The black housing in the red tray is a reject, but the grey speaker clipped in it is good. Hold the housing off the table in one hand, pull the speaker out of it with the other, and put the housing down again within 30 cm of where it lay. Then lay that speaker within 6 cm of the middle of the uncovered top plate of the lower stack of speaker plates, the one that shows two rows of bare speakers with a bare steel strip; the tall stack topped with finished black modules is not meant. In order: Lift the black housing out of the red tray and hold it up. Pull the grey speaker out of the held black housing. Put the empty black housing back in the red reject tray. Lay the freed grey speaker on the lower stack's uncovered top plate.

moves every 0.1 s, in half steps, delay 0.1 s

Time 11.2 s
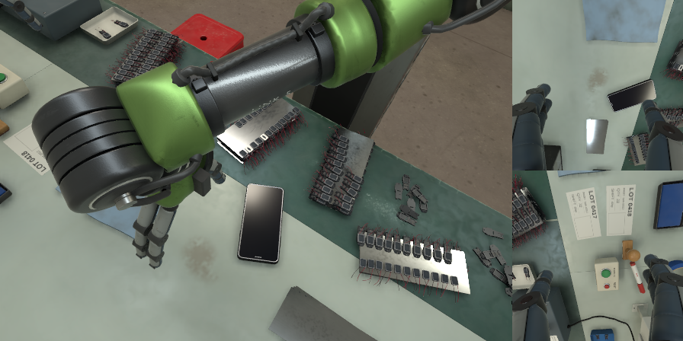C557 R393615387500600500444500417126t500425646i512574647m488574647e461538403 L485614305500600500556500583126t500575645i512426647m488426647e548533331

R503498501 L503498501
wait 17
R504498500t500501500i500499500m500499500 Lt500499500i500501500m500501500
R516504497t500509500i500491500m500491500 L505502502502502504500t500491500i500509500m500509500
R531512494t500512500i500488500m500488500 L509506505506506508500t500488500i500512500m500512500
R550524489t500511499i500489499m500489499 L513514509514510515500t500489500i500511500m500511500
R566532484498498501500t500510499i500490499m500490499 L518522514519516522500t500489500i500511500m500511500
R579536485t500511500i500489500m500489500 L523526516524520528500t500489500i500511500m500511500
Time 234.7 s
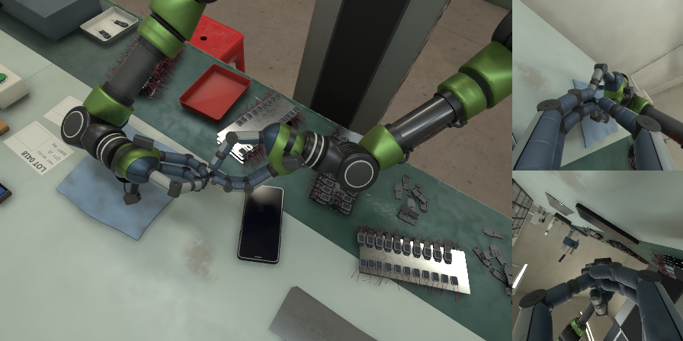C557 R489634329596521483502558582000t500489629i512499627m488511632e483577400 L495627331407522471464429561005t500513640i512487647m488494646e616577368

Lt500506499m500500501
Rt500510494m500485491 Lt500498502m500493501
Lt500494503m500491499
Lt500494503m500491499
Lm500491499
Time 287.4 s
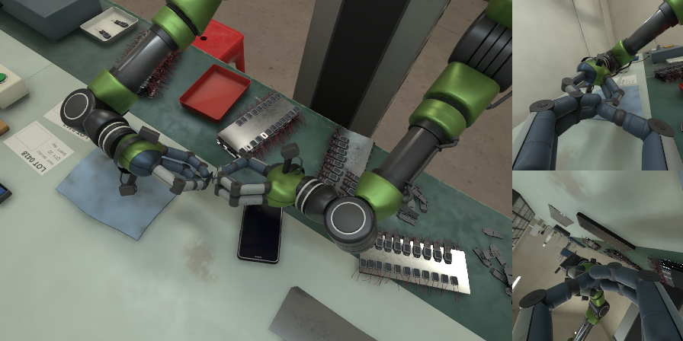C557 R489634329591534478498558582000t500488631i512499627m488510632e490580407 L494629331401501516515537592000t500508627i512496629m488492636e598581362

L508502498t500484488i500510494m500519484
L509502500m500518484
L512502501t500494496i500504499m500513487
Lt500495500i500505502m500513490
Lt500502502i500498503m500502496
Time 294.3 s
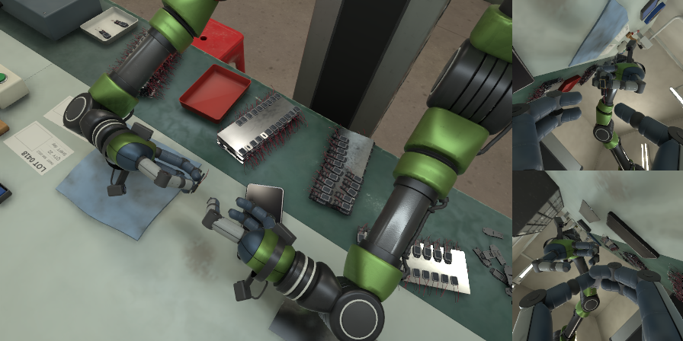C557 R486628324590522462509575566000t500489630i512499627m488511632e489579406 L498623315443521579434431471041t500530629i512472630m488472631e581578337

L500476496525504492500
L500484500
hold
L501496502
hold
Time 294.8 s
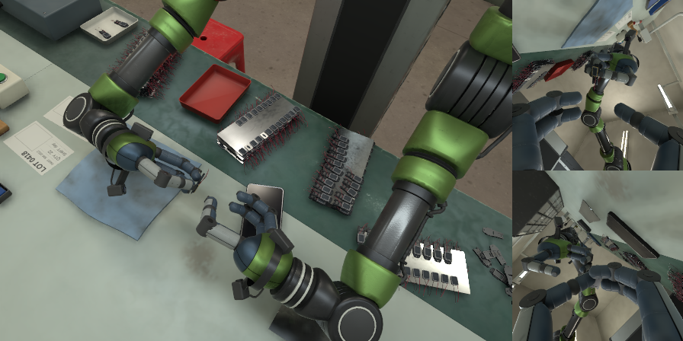C557 R486628324590522462509575566000t500489630i512499627m488511632e489579406 L498619314445512583431438463041t500530629i512472630m488472631e580578336

hold
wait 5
Lt500492507i500508504m500508504
hold
Lt500492507i500508504m500508504
Lt500491505i500509503m500509503
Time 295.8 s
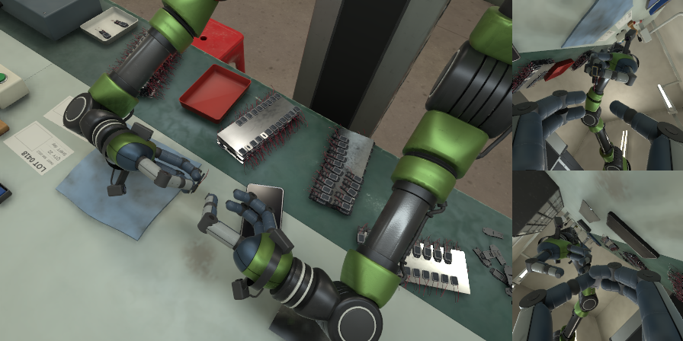C557 R486628324590522462509575566000t500489630i512499627m488511632e489579406 L497619314445512583431438463027t500523636i512479634m488479635e580578336

Lt500491505i500507503m500507503
Lt500491505i500504504m500504504
Lt500490503i500500504m500499504
Lt500486500i500497504m500497504
Lt500487498i500495504m500495504
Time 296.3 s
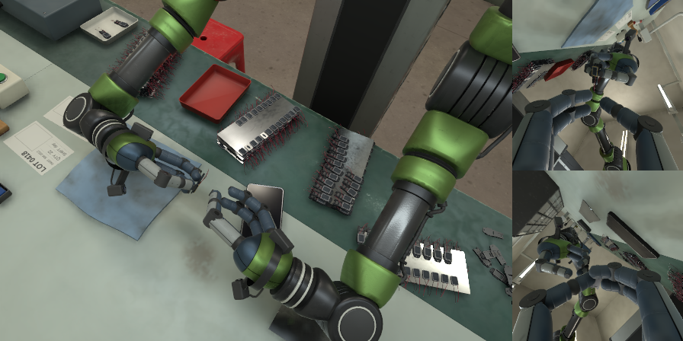C557 R486628324590522462509575566000t500489630i512499627m488511632e489579406 L498619314445512583431438463007t500507642i512483641m488483641e580578336

Li500495504m500495504
Li500495504m500495504
Li500495503m500496503
Li500497502
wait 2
L498502505499504498500
L495506509496506497500
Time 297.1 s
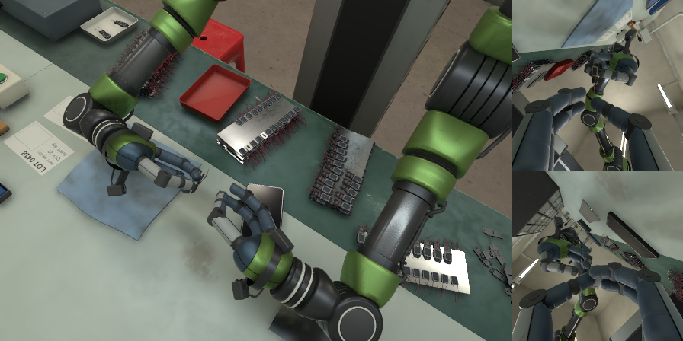C557 R486628324590522462509575566000t500489630i512499627m488511632e489579406 L498619314445512583431438463007t500499640i512475646m488475647e580578336

L489510514493512494500
R501498502 L486514518490514494500
L483516519489516492500
L483516519489518490500
L481516520489516490500
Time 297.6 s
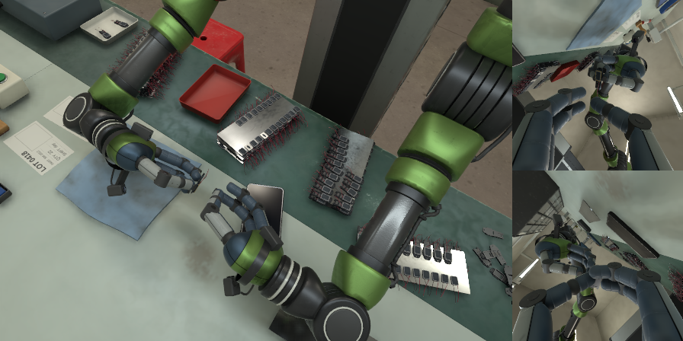C557 R486628324590522462509575566000t500489630i512499627m488511632e489579406 L495622317453518586426439472007t500499640i512475646m488475647e577577333

L481514520491514491500
L480508518493510494500
L483502515
Rm500486492
L494498507
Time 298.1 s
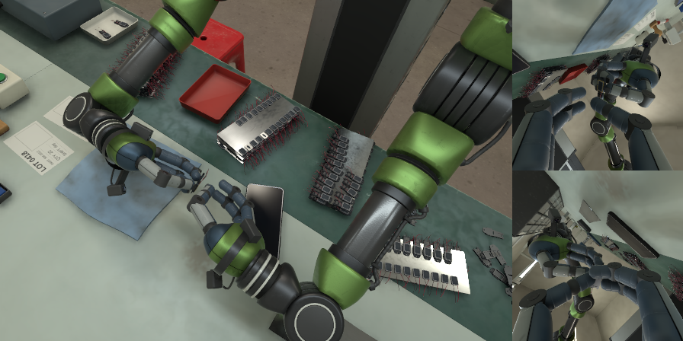C557 R486628324590522462509575566000t500489630i512499627m488511632e489579406 L491624320461525589421442481007t500499640i512475646m488475647e573576332

hold
hold
hold
hold
L499498503
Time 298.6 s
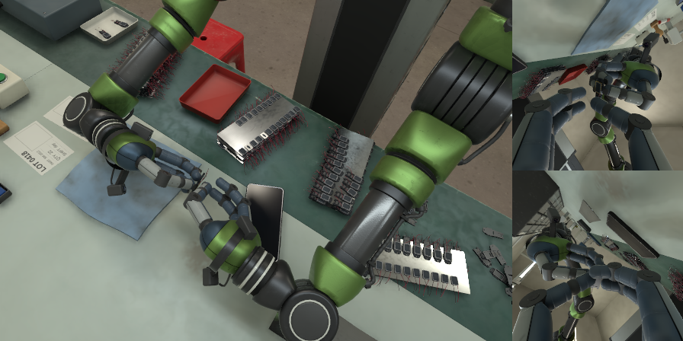C557 R486628324590522462509575566000t500489630i512499627m488511633e489579406 L491624321461525589421442481007t500499640i512475646m488475647e573576332

L498500505
hold
hold
L499498503
L501498502
L501498502
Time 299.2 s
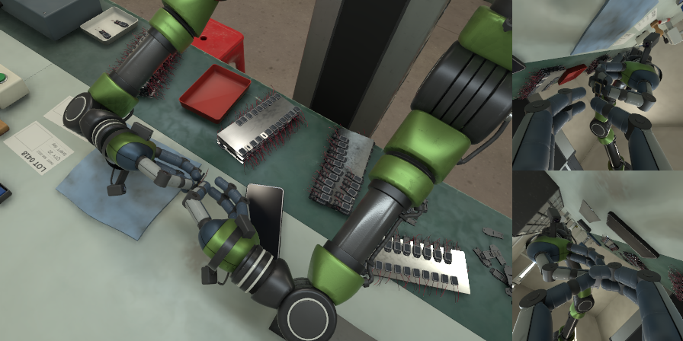C557 R486628324590522462509575566000t500489630i512499627m488511633e489579406 L490624321461525589421442481007t500499640i512475646m488475647e573576332

hold
hold
L503498505
L505498506
hold
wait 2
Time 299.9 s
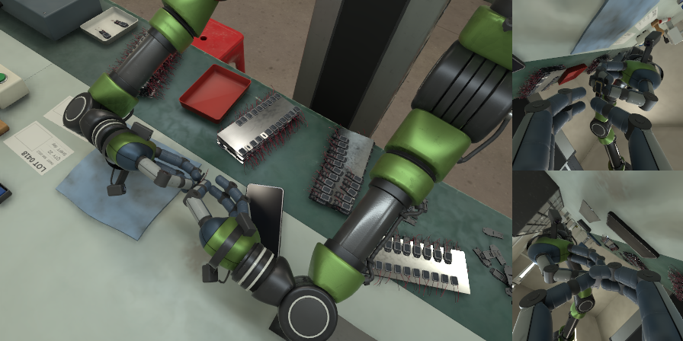C557 R486628324590522462509575566000t500489630i512499627m488511633e489579406 L491624322461525589421442481007t500499640i512475646m488475647e574576333

hold
L501498502
hold
L499498503
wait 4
L501498502
hold
hold
Rt500511493m500485490
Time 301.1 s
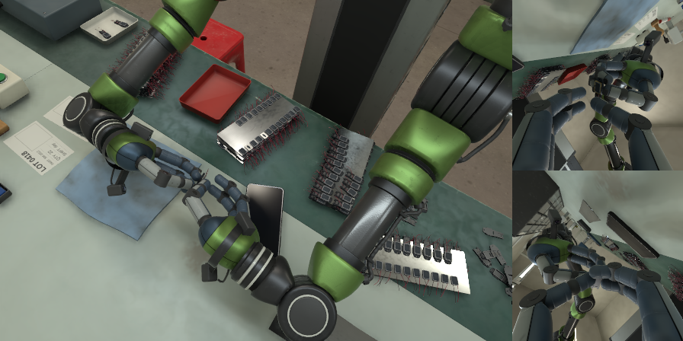C557 R486628324590522462509575566000t500489630i512499627m488511632e489579406 L490624322461525589421442481007t500499640i512475646m488475647e574576333

L501498502
hold
hold
L501498502
hold
hold
L499498503
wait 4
L501500502
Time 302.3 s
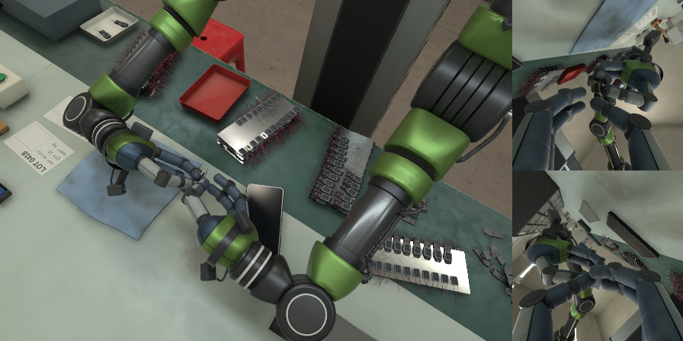C557 R486628324590522462509575566000t500489630i512499627m488511632e489579406 L490624322461525589421442481006t500499640i512475646m488475647e574576333

Lt500501501
hold
Lt500502501
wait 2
L504500503t500502500
L505500502
hold
Lt500500501
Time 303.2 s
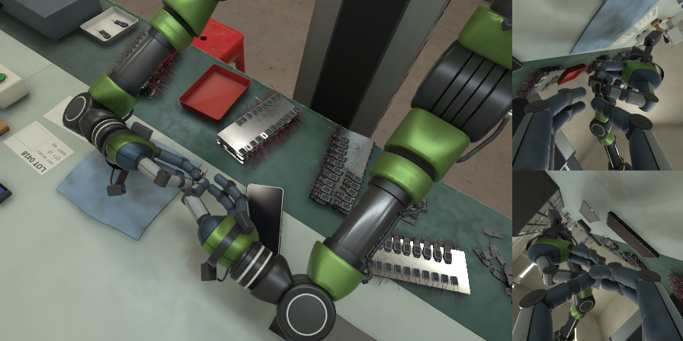C557 R486628324590522462509575566000t500489630i512499627m488511632e489579406 L490624322461525589421442481008t500500640i512475646m488475647e574576333

Lt500499500
Lt500497500
hold
hold
L503500501t500498499
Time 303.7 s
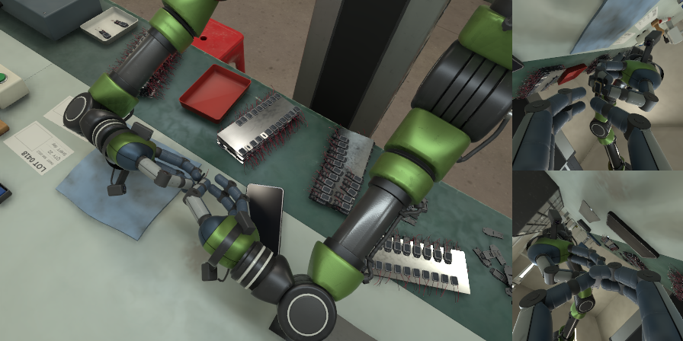C557 R486628324590522462509575566000t500489630i512499627m488511632e489579406 L490624322461525589421442481006t500498641i512475646m488475647e574576333

L504500500t500499499
Lt500500498
hold
Lt500501500
Lt500501501
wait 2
L500496500
